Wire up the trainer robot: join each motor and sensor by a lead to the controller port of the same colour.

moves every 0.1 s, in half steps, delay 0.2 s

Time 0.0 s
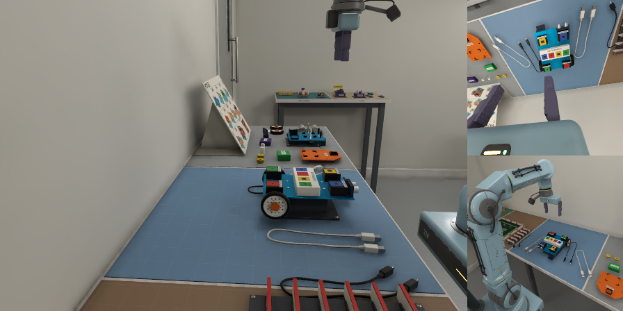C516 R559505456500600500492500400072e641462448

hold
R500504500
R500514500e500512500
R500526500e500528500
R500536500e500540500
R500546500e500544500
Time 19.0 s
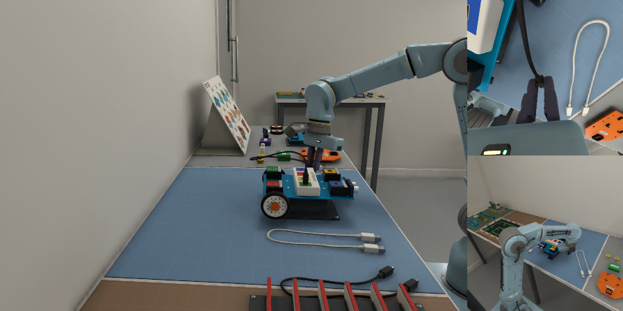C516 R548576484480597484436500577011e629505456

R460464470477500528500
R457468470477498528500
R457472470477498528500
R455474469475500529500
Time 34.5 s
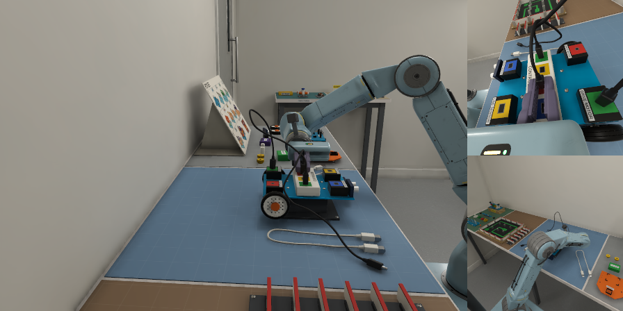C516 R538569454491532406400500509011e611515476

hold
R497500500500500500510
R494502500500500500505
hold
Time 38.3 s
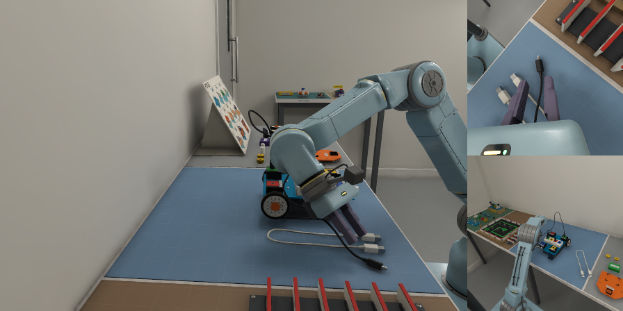C516 R552582392551571452431500427027e597519449

R525530479
R524528481
R517522485
R510516490
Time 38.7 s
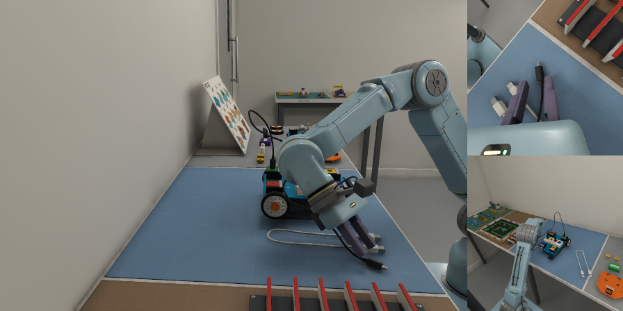C516 R557587388551571451431500428027e598518447

R507510493
hold
hold
R500500500500500500473
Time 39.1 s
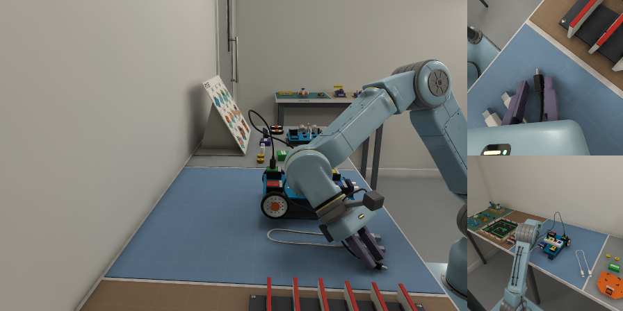C516 R559591386551571451431500428027e598518446

hold
hold
hold
hold
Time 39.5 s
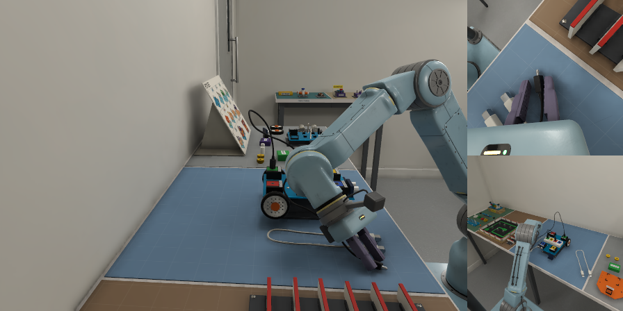C516 R559591386551571451431500428018e598518446

hold
hold
hold
R495486506504502504500
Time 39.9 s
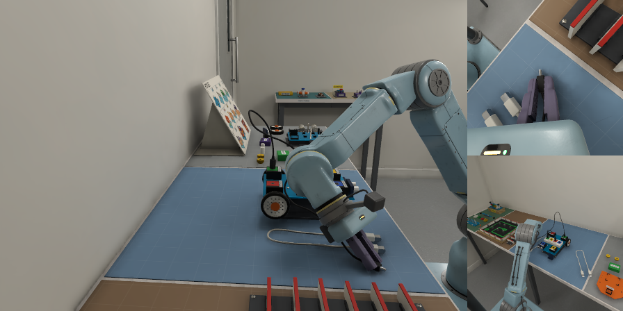C516 R559591386551571451431500428011e598518446

R489472512512504508500
R481464520520504514500
R474462528525504518500
R471462533527506520500
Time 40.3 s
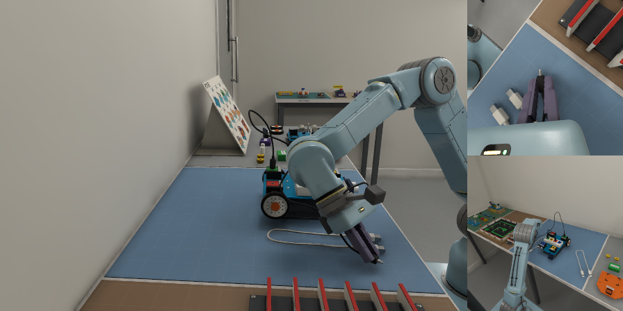C516 R558587387547576455429501429011e600516445

R470466538527508520500
R467468541529508522500
R467470541529506522500
R467472541530506520500
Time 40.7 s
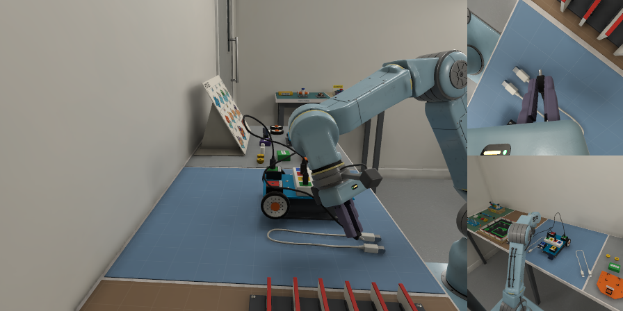C516 R550578396531591472425505434011e608512443

R464472543530506520500
R466472542529506522500
R466470542530508523500
R466470542530508523500
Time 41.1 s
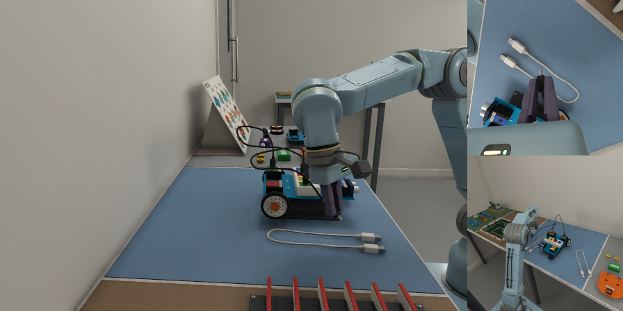C516 R544573404517598490422507438011e610511441

R466470542530506520500
R466470542530506520500
R466474542529506522500
R465474546529506522500
